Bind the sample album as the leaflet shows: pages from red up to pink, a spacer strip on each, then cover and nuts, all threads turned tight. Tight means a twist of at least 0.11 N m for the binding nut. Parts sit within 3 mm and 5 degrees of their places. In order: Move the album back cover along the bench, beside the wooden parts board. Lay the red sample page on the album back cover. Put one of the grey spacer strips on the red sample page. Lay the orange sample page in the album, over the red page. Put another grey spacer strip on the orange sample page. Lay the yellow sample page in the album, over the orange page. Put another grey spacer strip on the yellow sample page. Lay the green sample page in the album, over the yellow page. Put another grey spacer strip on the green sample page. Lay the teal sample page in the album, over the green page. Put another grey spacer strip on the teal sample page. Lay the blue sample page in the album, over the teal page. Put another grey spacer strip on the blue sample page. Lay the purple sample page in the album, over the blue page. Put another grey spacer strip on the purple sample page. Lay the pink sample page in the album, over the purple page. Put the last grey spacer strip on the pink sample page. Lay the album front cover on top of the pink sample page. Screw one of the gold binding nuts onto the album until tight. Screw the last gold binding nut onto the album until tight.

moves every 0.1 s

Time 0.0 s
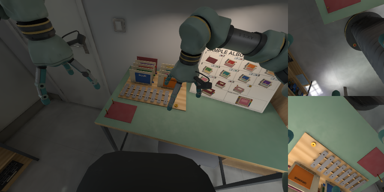C547 R535583330500600500400500505142t500418647i571541647m429541647e600537308 L441561320500600500600500495142t500582647i571459647m429459647e380525293

R501499499t500501500i499500500m501500500 L501499499t500499500i499501500m501501500
Rt500509500i492496500m508496500 L501502500500498500500t500491500i492505500m508505500
Rt500512500i490494500m510494500 L502508503500495500500t500488500i490506500m510506500
Rt500511500i491494500m509494500 L503521507500489500500t500489500i490506500m510505500
Rt500508499i491495499m509495499 L504534513500483500500t500492500i491505500m510505500
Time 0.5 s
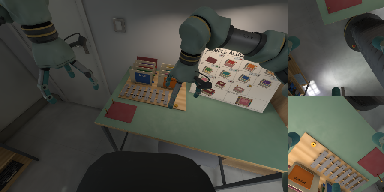C547 R535583330500600500400500505125t500430647i561535647m439535647e600537308 L442564321500600500600500500125t500571647i561465647m439465647e381527294

Rt500506500i491495500m509495500 L505548519500478500500t500494500i490505500m510505500
Rt500505500i491495500m509495500 L506557524500477500500t500495500i490505500m510506500
Rt500506500i490494500m510494500 L507564526501476500500t500495500i490505500m509506500
Rt500507500i490494500m510494500 L507566526501477500500t500493500i490506500m510506500
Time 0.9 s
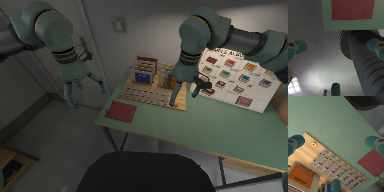C547 R535583330500600500400500505105t500437647i551529647m449529647e600537308 L443583329500600499596500527103t500564647i550471647m450471647e382539299

Rt500508500i490494500m510494500 L507566526501476500500t500492500i490506500m510506500
Rt500508500i490494500m510494500 L507566526501477500500t500492500i490506500m510506500
Rt500508500i490494500m510494500 L506562524501476500500t500492500i490506500m510506500
Rt500508500i490494500m510494500 L506557522501477500500t500491500i490506500m510506500
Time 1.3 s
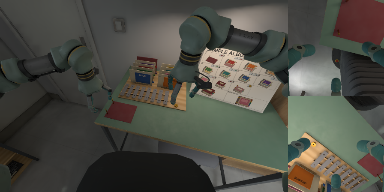C547 R535583330500600500400500505083t500445647i540523647m460523647e600537308 L445604337500600499586500550082t500555647i540477647m460477647e385553303

Rt500508500i489494500m511494500 L505544517501479500500t500491500i490506500m511506500
Rt500511500i489494500m511494500 L504531512501484500500t500489500i489506500m511506500
Rt500512500i489494500m511494500 L502517506501490500500t500488500i490506500m510505500
Rt500512500i489494500m511494500 Lt500488500i495503500m505503500
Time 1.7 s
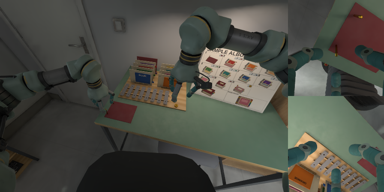C547 R535583330500600500400500505053t500459647i527516647m473516647e600537308 L447620343500600500571500570052t500541647i527484647m474485647e388562305

Rt500512500i490494500m510494500 Lt500487500i496502500m503502500
Rt500512500i495497500m505497500 L501498499t500498499i497502499m503502499
Rt500513500i496497500m504497500 Lt500491497i487508495m513508495
Rt500507500i498499499m502499499 Lt500495500i500501500m501500500
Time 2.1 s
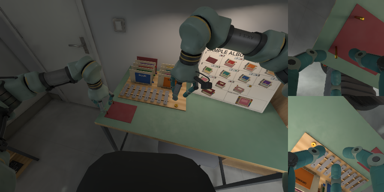C547 R535583330500600500400500505030t500474647i518511647m482511647e600537308 L447620344500600500570500571037t500532646i521488646m479488646e388562305

Rt500507497i488493494m512493494 Lt500489498i490506496m510506496
R500499498t500504500i499500500m501500500 Lt500482494i483510490m517510490
R500498497t500509497i490494496m510494496 L501497498t500501501i505497502m495497502
Rt500516493i484491490m516491490 Li510494504m489494504
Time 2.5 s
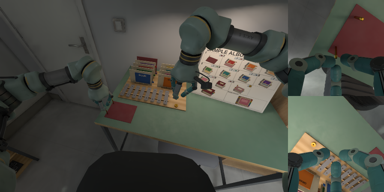C547 R535583330500600500400500506016t500481646i512507645m488507645e600537308 L447620344500600500570500571007t500516643i508496640m492495640e388562305

Rt500500501i504502502m496502502
Lm493496502
Ri510507505m490507505
hold
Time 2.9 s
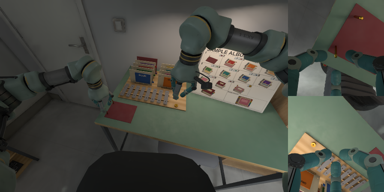C547 R535582330500600500400500505016t500483646i513507646m487507646e600537308 L447620344500600500570500571036t500526647i522488646m478487646e388562305

hold
L500502498
L500507497t500494500i496502500m504502500
L500516496
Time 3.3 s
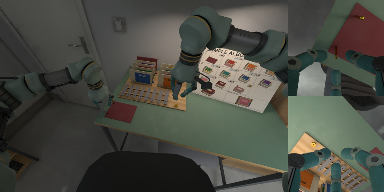C547 R535582330500600500400500505022t500481647i516509647m484509647e600537308 L447621343500600500570500571035t500526647i522488646m478487646e388563305

L501522496t500494500i496502500m504502500
L501526497t500499500i499501500
L501526499t500495498i495503498m505503498
L500522499t500499500i498501500m502501500e504517499
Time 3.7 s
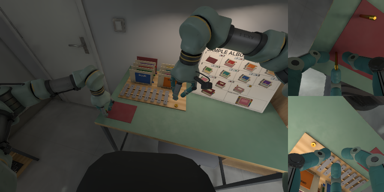C547 R535582330500600500400500505022t500481647i516509647m484509647e600537308 L447631343500600500570500571023t500519646i517490646m483490646e388568304

L500517499t500495498i495503498m505503498
L500510499t500492496i490506495m510506495
L501506499t500501501i501500501m500500501
L501502499t500504502i503498502m497498502
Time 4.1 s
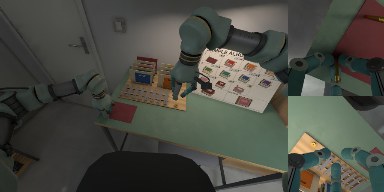C547 R535583330500600500400500505022t500481647i516509647m484509647e600537308 L447635343500600500570500571013t500515645i512493644m488493644e388572304

hold
Lt500501501i502499501m498499501
Lt500497501i497502501m503502501
Lm503502501
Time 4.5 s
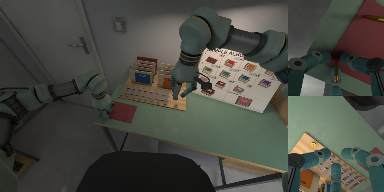C547 R535583330500600500400500505022t500481647i516509647m484509647e600537308 L447635343500600500570500571017t500516647i515492647m486492647e388572304

Lt500495500i496502500m503502500
Lt500495500i495503500m505503500
Lt500495500i495503500
Lt500495500i499500500m504502500
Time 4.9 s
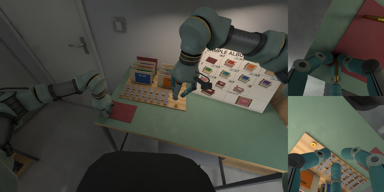C547 R535583330500600500400500505022t500481647i516509647m484509647e600537308 L447635343500600500570500571008t500511647i512493648m490494647e388572304

Lt500499500m505503500
Lm505503500
Lm505503500
Lt500496498i494504497m503502498
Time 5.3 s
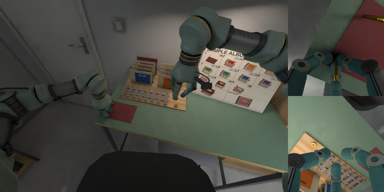C547 R535583330500600500400500505022t500481647i516509647m484509647e600537308 L447635343500600500570500571005t500511647i513493648m494497647e388572304

Lt500490495i487508493m508504494
Lt500485492i481511489m513507490
Li481511488
Li481512488
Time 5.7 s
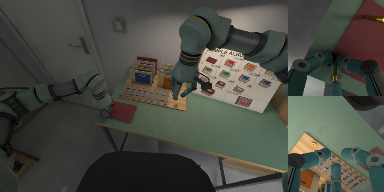C547 R535583330500600500400500505022t500481647i516509647m484509647e600537308 L447635343500600500570500571003t500508646i512492647m495497646e388572304

L500496498
L500490498i482513488
L500481499
L501471499
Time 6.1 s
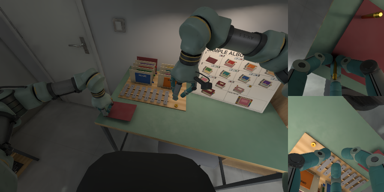C547 R535583330500600500400500505022t500481647i516509647m484509647e600537308 L447632343500600500570500571002t500508646i512492648m495497645e388570304

L501468499
L501472498i482514487
L502480496500497500500
L506486493500494500500
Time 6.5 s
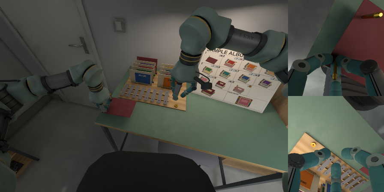C547 R535583330500600500400500505022t500481647i516509647m484509647e600537308 L447623342500600500569500572002t500508646i512492648m495497645e387565305

L513487485500489500500
L521485477500484500500
L529480468500479500500t501488494i482515487
L535476462500477500500
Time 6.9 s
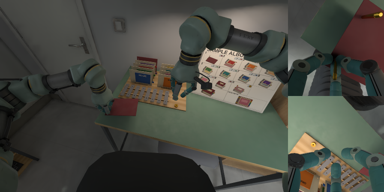C547 R535583330500600500400500505022t500481647i516509647m484509647e600537308 L455618334500600500553500585002t500508646i512492648m495497645e390565306

L538474458499477500500
L539473457499477500500t501489494i485509490m510506493
L537474460499477500500t501488493i486508491m509504494
L534476463500477500500
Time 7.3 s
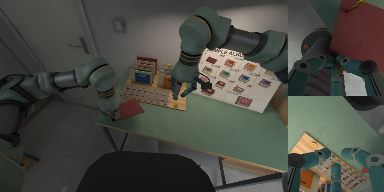C547 R535583330500600500400500505022t500481647i516509647m484509647e600537308 L466610322500600500531500595000t500507646i507494645m497499644e398564313

L527481470500480500500t501488493i488510493
L519487478500484500500
L511492487499490500500t501488493i490511493
hold
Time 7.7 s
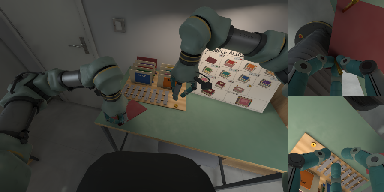C547 R535583330500600500400500505022t500481647i516509647m484509647e600537308 L474605313499600500510500600000t500507646i507494645m497499644e407565318

hold
hold
Lt501487492i491512493m508504495
hold
B500501497
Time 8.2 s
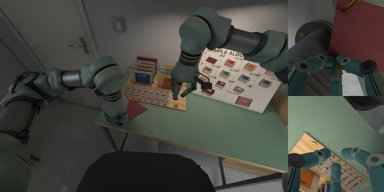C547 R535583330500600500400500505022t500481647i516509647m484509647e600537308 L474605313499600499510501600000t500507646i507494645m497499644e408565318

B501503489
B502506477
Lt500486492i492513493 B503509465
B504513455
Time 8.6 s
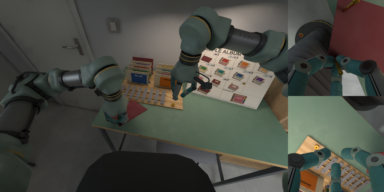C547 R536583330500600500400500507022t500481647i516509647m484509647e600537307 L475605314499600499511501599000t500507646i507494645m497499644e408565319

L499499499501500500500 B506515445
B507518436
B507519428
Lt500487492i492513493m507504496 B508521422
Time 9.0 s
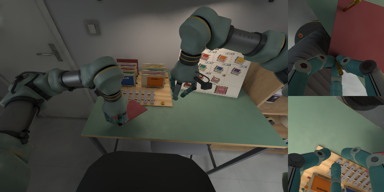C547 R536582331500600500400500505022t500481647i516509647m484509647e603537307 L476605314499600500509500600000t500508646i507494645m497499644e411564321

B509522418
B509523415
B509523414
Lt500485491i493514493m506504495 B509523415
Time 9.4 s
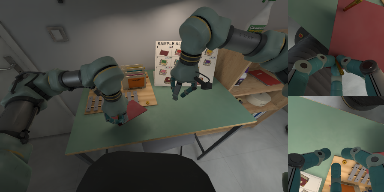C547 R535585333500600500400500508022t500481647i516509647m484509647e599539309 L474607318499600500513500599000t500508646i507495645m497500644e407567325

B508522418
Lt500486491m512505491 B508520423
R501498498 Li493514494m510504493 B507519429
B506517436
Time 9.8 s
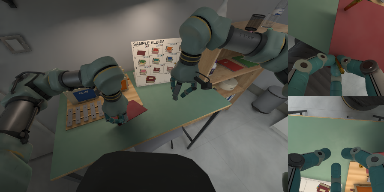C547 R539583330500600500400500508022t500481647i516509647m484509647e604537307 L478605315499600500512500599000t500508646i509497646m499499643e411565321

Lt500488493i485507490m509506493 B505515445
Lt500490495i485500492 B505512455
B503510466
Lt500498502i495495502m496502504 B499497512
